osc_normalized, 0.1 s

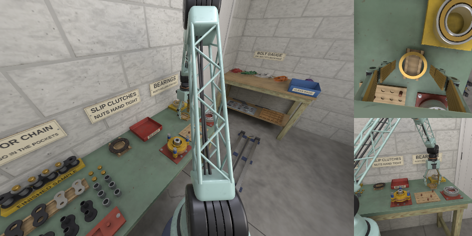R 559 -573 42, 0 0 -100, 0 -100 0, 123. Base. Camera 36 144 670, 51 -60 -61, -76 -65 0

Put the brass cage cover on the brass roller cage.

[-0.002, 0.001, -0.010, 0.000, 0.000, 0.000, -0.40, 0.000, 0.000, 0.000]
